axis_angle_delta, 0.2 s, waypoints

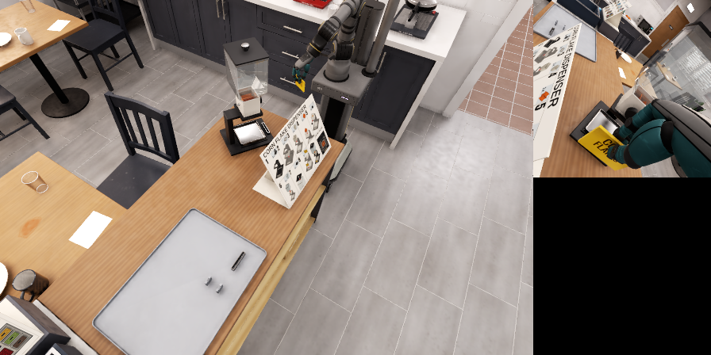R 536 -20 1192, 4 3 -100, 79 -61 2, 0, tips 12 32 105, 20 43 106, 5 45 106. Base. Camera 1542 403 1991, -50 -29 -82, -52 86 2

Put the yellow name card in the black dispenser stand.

position: 0.5 -4.7 -5.0; rotation: 0.44 -0.60 -0.67 1.5; thumb: 0.2 1.0 -0.3; index: -0.1 -0.3 -0.1; middle: 0.0 -0.4 -0.2
base: 0.0 0.0 0.0
